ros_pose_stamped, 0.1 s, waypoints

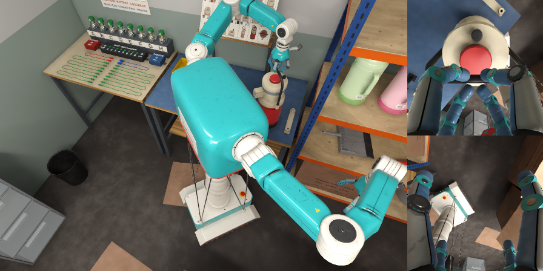R 335 -510 1108, 1 -2 -100, -96 -29 0, 126, tips 0 -72 124, 72 0 123, 0 73 123, -73 0 123. L 407 149 1167, -2 0 -100, 57 -82 -1, 17, tips 0 18 119, 18 0 119, 0 -12 117, -12 0 118. Base. Camera -256 -611 2019, 18 54 -82, 92 -40 -6
right_pose: {position: {x: 0.3348, y: -0.5098, z: 1.1082}, orientation: {x: 0.805, y: -0.594, z: 0.008, w: 0.006}}
right_gripper: {position: 0.1261}
right_thumb: {thumb_x: 0.0000, thumb_y: -0.0724, thumb_z: 0.1235}
right_index: {index_x: 0.0725, index_y: 0.0000, index_z: 0.1232}
right_middle: {middle_x: 0.0000, middle_y: 0.0727, middle_z: 0.1233}
right_ring: {ring_x: -0.0726, ring_y: 0.0000, ring_z: 0.1232}
left_pose: {position: {x: 0.4071, y: 0.1491, z: 1.1668}, orientation: {x: -0.955, y: -0.298, z: 0.008, w: 0.003}}
left_gripper: {position: 0.0167}
left_thumb: {thumb_x: 0.0000, thumb_y: 0.0185, thumb_z: 0.1192}
left_index: {index_x: 0.0179, index_y: 0.0000, index_z: 0.1193}
left_middle: {middle_x: 0.0000, middle_y: -0.0116, middle_z: 0.1175}
left_ring: {ring_x: -0.0124, ring_y: 0.0000, ring_z: 0.1175}
base: {forward: 0.0000, left: 0.0000, turn_left: 0.000}

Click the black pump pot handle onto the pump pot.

right_pose: {position: {x: 0.3343, y: -0.5095, z: 1.1083}, orientation: {x: 0.805, y: -0.593, z: 0.007, w: 0.006}}
right_index: {index_x: 0.0727, index_y: 0.0000, index_z: 0.1234}
right_middle: {middle_x: 0.0000, middle_y: 0.0730, middle_z: 0.1238}
right_ring: {ring_x: -0.0734, ring_y: 0.0000, ring_z: 0.1225}
left_pose: {position: {x: 0.4044, y: 0.1465, z: 1.1929}, orientation: {x: -0.953, y: -0.302, z: 0.007, w: 0.004}}
left_gripper: {position: 0.0273}
left_thumb: {thumb_x: 0.0000, thumb_y: 0.0245, thumb_z: 0.1224}
left_index: {index_x: 0.0239, index_y: 0.0000, index_z: 0.1223}
left_middle: {middle_x: 0.0000, middle_y: -0.0221, middle_z: 0.1217}
left_ring: {ring_x: -0.0225, ring_y: 0.0000, ring_z: 0.1218}
base: {forward: 0.0005, left: 0.0000, turn_left: 0.000}
